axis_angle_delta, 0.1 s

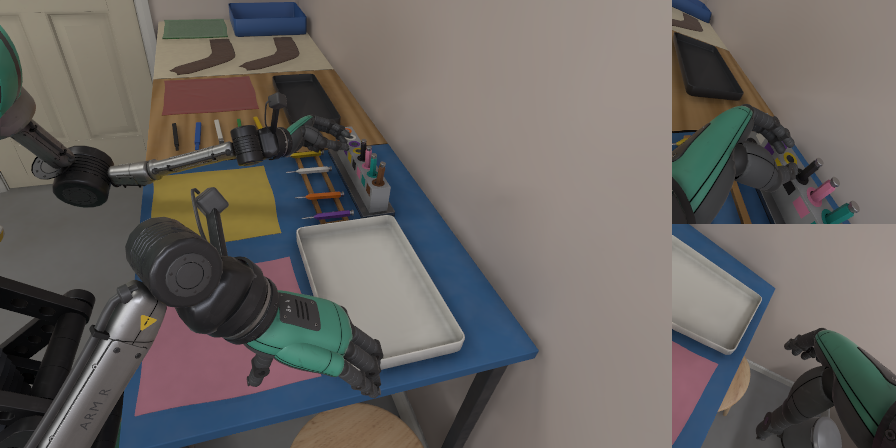R 515 -210 930, 0 0 -100, 100 0 0, 96, tips 15 -12 123, 21 106 124, 4 106 125, -13 107 122, -28 104 102. L 659 351 885, 93 -11 -34, -15 -99 -8, 18, tips 14 -30 125, 24 -64 126, 7 -64 125, -10 -41 65, -22 -40 58. Base. Camera 478 -461 1349, 16 75 -64, 98 -17 5

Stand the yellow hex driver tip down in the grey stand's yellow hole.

right position: 0.0 0.0 0.0; thumb: 0.0 0.0 0.0
left position: -1.4 1.9 0.2; rotation: 0.21 0.95 0.23 15.5; gripper: 1.9; thumb: 0.0 0.0 0.0; index: 0.0 0.0 0.0; middle: 0.0 0.0 0.0; ring: 0.0 0.0 0.0; little: 0.0 0.0 0.0
base: 0.0 0.0 0.0
